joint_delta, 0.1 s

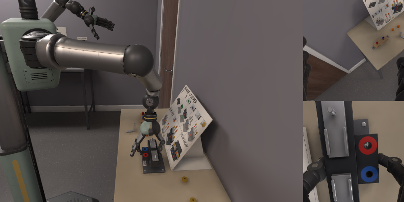R joints 93 48 -125 103 -74 -8 -13, 437 -373 68, -12 -26 -96, -92 38 1, 65, tips 0 -44 145, 23 82 144, 0 40 146, -23 78 145. L joints -36 83 84 131 -70 27 164, 449 308 527, 61 -55 -57, -79 -48 -38, 126, tips 0 76 145, 23 -74 147, 0 -74 147, -23 -74 147. Torso joints 865. Camera 77 -1025 657, 44 80 -41, 88 -47 3

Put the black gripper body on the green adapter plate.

R493498500497505495501485t500541488i500500500m500442472r500500500 L500499500501499500500500
